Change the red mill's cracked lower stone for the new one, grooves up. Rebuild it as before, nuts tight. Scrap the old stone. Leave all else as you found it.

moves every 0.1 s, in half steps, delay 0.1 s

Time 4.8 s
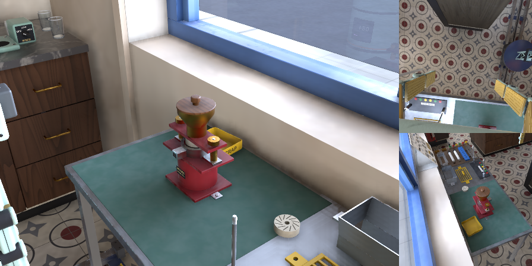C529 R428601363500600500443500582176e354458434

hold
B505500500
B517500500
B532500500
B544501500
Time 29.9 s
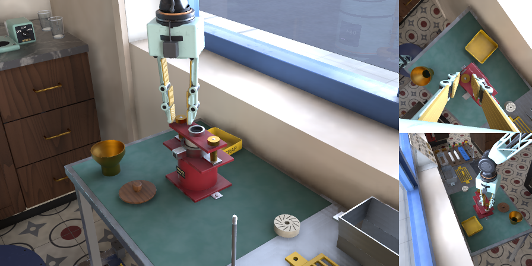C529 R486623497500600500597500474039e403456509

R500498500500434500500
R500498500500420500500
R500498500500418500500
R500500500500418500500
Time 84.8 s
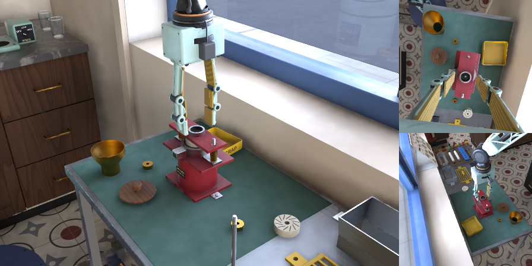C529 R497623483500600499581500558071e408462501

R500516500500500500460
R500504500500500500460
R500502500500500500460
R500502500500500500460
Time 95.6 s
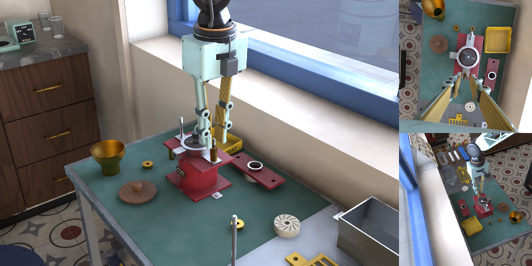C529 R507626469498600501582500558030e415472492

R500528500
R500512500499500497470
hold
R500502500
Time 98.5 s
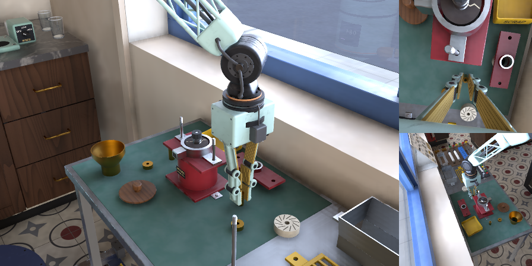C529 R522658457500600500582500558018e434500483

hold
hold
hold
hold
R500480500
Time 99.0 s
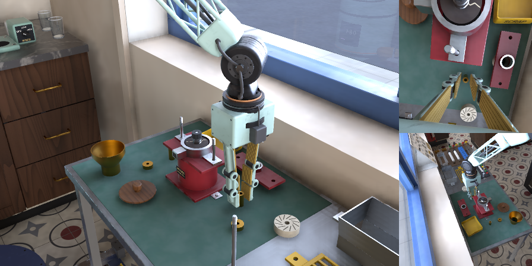C529 R522659457500600500582500558030e434500483

R500454500
R500420500
R499398502500500500540
R493380505502500501540
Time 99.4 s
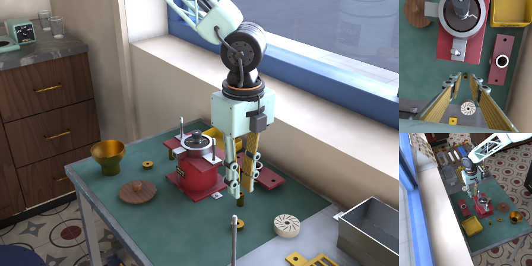C529 R522650457500600500582500558030e431494484

R483372514501500503540
R467386527501500503540
R448408544501500503540
R429442559501500503540
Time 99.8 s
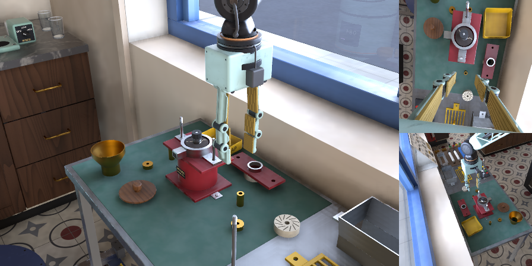C529 R519624460501600500582499558070e421479488

R416478570501500503538
R409522573
R417552568
R442570548
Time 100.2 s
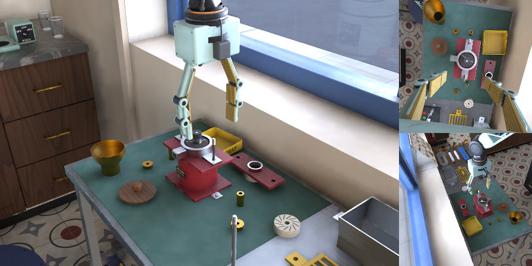C529 R502618474502600499582499558122e409463497

R468572526
R488564509
R498550504
R500528500
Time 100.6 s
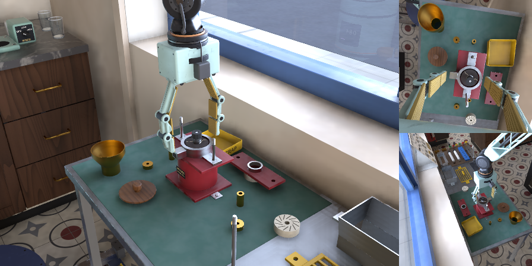C529 R494633481501600499582500558122e411465499

R500514500500500500460
R498504499500500500460
R500502500500500500460
R500500500500500500460
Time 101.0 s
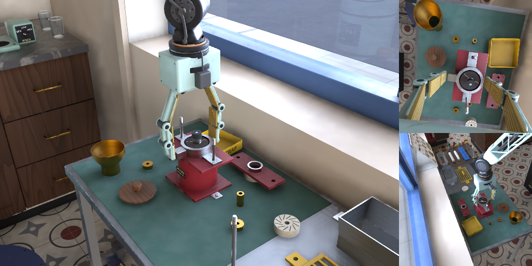C529 R494637481500600500582500558121e413468498

R499500502500500500460
R500500500500500500490
R501500498500500500490
R500500500500500500490
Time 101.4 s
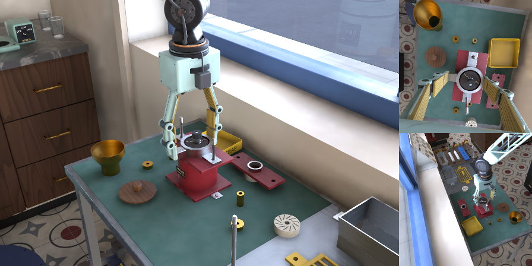C529 R494637481500600500582500558108e413468498

hold
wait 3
R500480500
R500460500
R500436500
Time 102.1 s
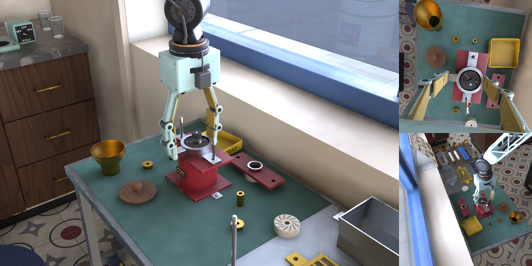C529 R494636481500600500582500558108e412467498

R501426498
R499424497
R500430491
R500444468
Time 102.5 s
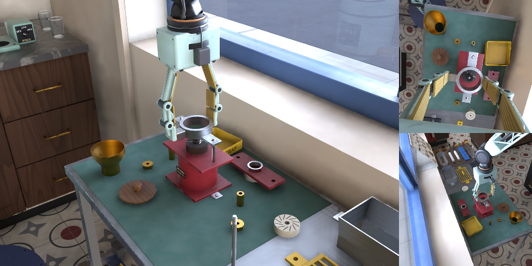C529 R494621481501600500582500558108e405460500

R496458441
R496486409
R495514390
R497544386
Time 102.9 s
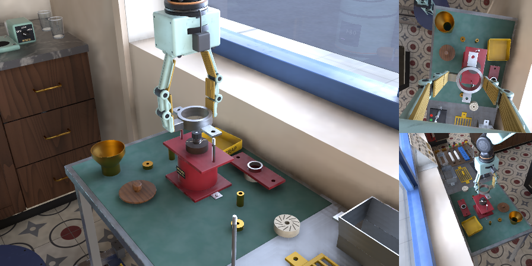C529 R493612469500600500581500558108e402458494

R495566397
R495588413
R497602432
R498612451
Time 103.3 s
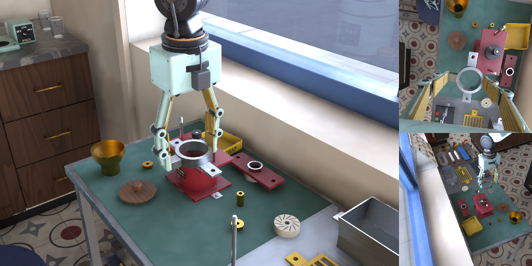C529 R492625447499600502582500558108e407467480

R499616465
R499610481
R499596493
R498572499
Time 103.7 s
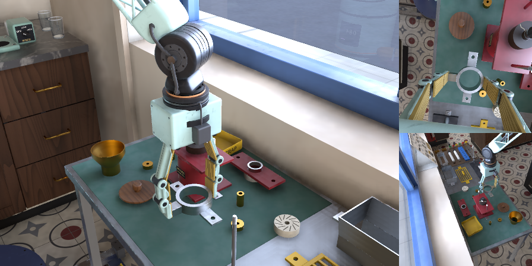C529 R492649439499600501582500558108e416481471

R500548500
R501524503
R501512503500500500514
R499506502
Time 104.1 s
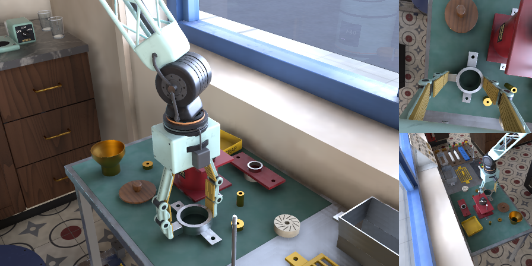C529 R492661438500600500582500558108e421487470

hold
R500500500
hold
hold
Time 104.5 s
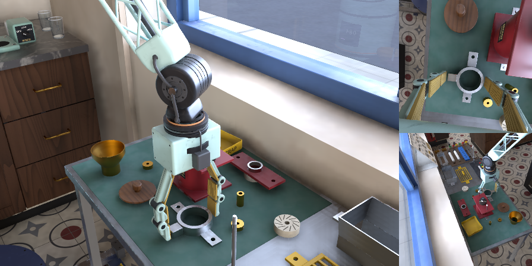C529 R492662438500600500582500558122e421488469

hold
R500480500
R499456502500506500500
R500432509500532500500
R504424518500562500500
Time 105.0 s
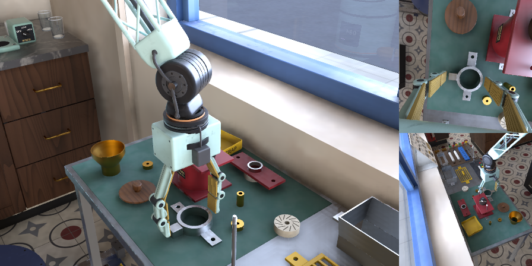C529 R492658439500600500583500556122e419485470

R503426531500576500500
R506430540500576500460
R504434546502576501460
R505438549502576501460
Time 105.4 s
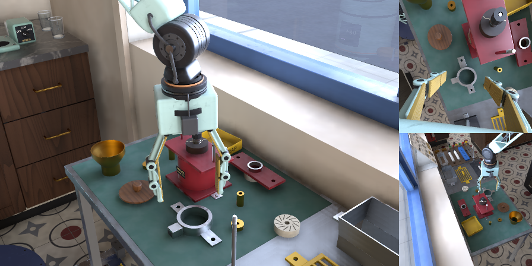C529 R492642444501600499600499509120e413475477

R507440554502574501460
R508444557502574501460
R508446557502576501460
R506448560502576501469
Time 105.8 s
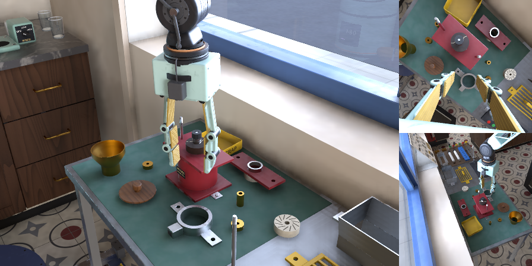C529 R494629456501600499589499455065e409467485

R506454563502574501500
R507458566504572502500
R508466568504572502500
R509478571502572501500
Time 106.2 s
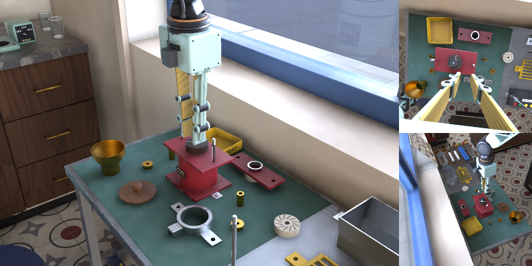C529 R495619469501600499552499415034e405461494

R506500563502568501500
R504528543502560501500
R504548523503544499500
R502550508503520499500
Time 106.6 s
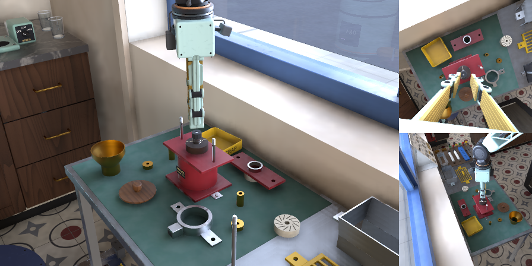C529 R496618482500600499504499400034e406460501

R500538500
R498520499
R500506500501500498466
R500500500
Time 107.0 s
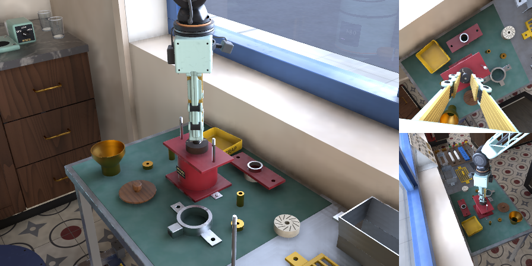C529 R496627483500600500495500400034e410464500

R500502500500500500500
hold
hold
hold
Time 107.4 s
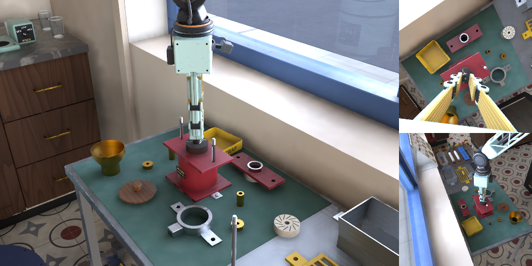C529 R497626483500600500495500400024e410464500

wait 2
R500500500500466500500
R500500500500432500500
R500500500500418500500
R500500500500420500500
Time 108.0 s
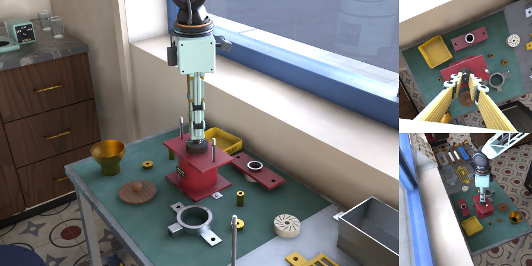C529 R497626483500600500519500402023e410464500

R500500500500420500500
R500500500500418500500
R500500500500418500500
R500500500500420500500
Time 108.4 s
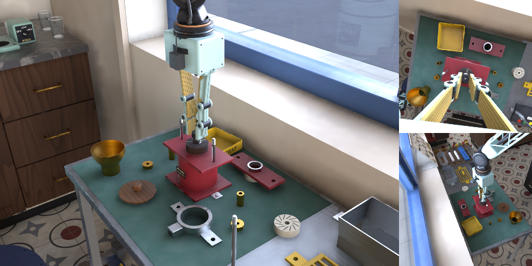C529 R497626483500600500572500430023e410464500

R500500500500420500500
R500500500500420500500
R500500500500418500500
R500500500500418500500
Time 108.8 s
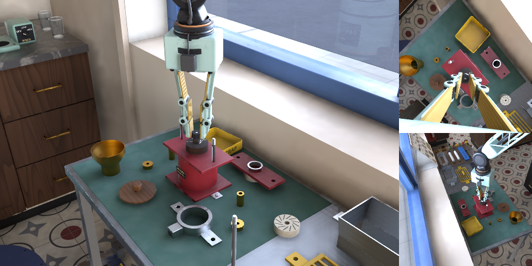C529 R497626483500600500599500483023e410464500

R499500502500418500500
R499500502498420499500
R500500500500420500500
R500500500500418500500
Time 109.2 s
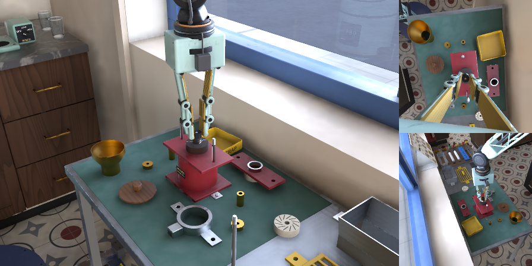C529 R497626483500600500591500542023e410464501

R500500500500418500500
R499500502500420500500
R500500500500420500500
R500500500500418500500
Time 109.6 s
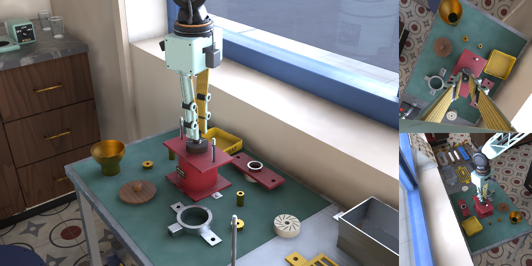C529 R497626483500600500551500586023e410464501

R500500500500418500500
R500500500500420500500
R500500500500420500500
R500500500500420500500
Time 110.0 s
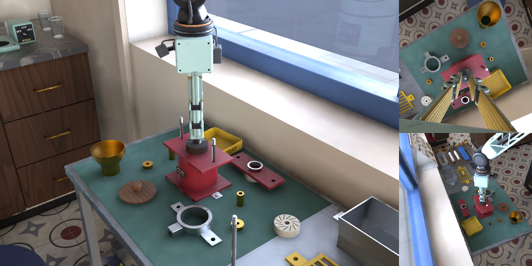C529 R497626483500600500492500600023e410464501

R500500500500418500500
R500500500500418500500
R500500500500418500500
R500500500500420500500
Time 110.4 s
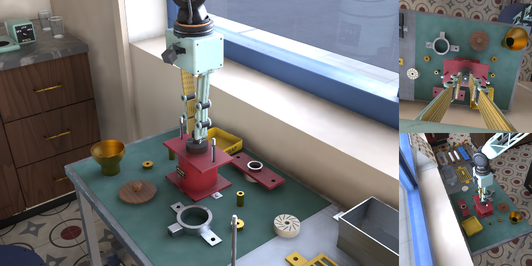C529 R497626483500600500437500578023e410464501

R500500500500420500500
R500500500500420500500
R500500500500418500500
R500500500500418500500
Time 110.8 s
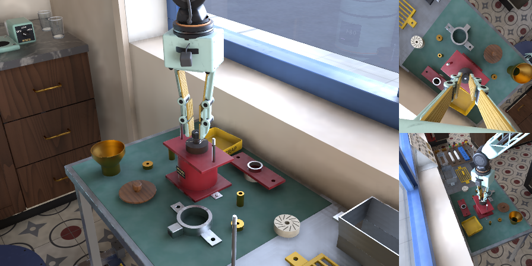C529 R497626483500600500404500528023e409464500

R500500500500420500500
R500500500500420500500
R500500500500418500500
R500500500499418502500
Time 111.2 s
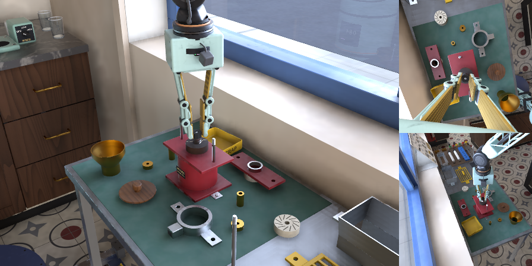C529 R497626483500600500405500469023e409464500

R500500500499420502500
R500500500500420500500
R500500500500420500510
R500500500500442500500
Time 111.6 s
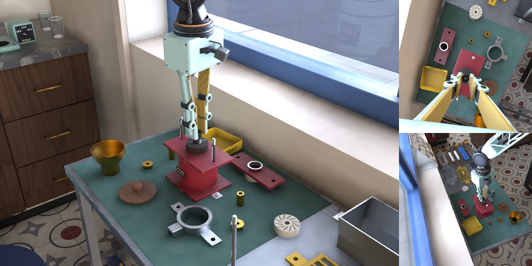C529 R497626483500600500440500420023e409464500

R500500500500468500500
R500500500500488500500
hold
hold
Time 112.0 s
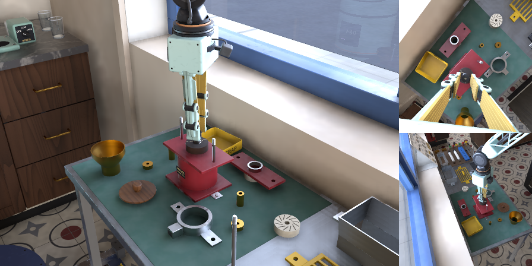C529 R497626483500600500466500406034e410464500

hold
hold
R500500500500534500500
R500500500500566500500
R500500500500580500500
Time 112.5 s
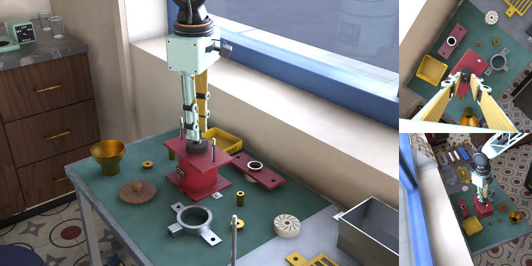C529 R497626483500600500450500413034e410464500

R500500500500582500500
R500500500500582500500
R500500500500582500500
R500500500500582500500
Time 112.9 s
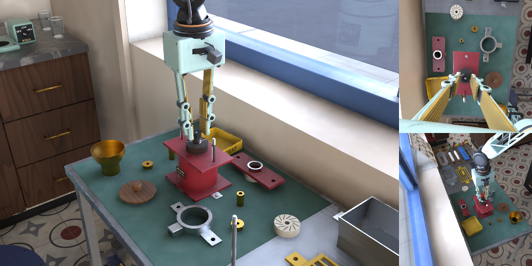C529 R497626483500600500410500457034e409464500

R500500500500580500500
R500500500500580500500
R500500500500580500500
R500500500500582500500
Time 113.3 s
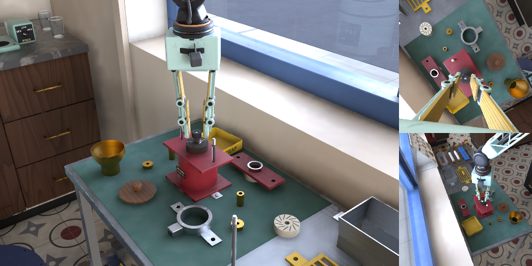C529 R497626483500600500401500516034e409464500

R500500500500582500500
R500500500500580500500
R500500500500580500500
R500500500502582501500
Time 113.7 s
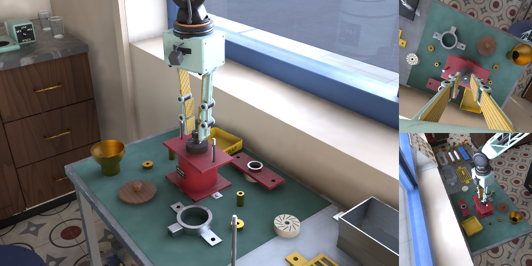C529 R497626483500600500428501569034e409464501

R500500500502582501500
R500500500500580500500
R499500502500580500500
R500500500500580500500
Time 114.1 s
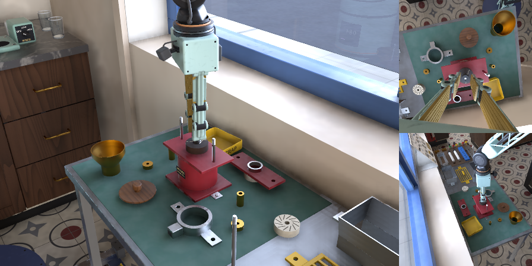C529 R496626483500600500480500598034e410464500

R500502500500582500500
R500500500500582500500
R500500500500582500500
R500500500500580500500
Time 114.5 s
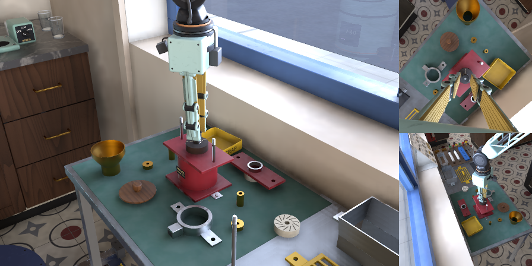C529 R496626483500600500540500592034e410464501

R500500500500580500500
R500500500500580500500
R500500500500580500500
R500500500500582500500
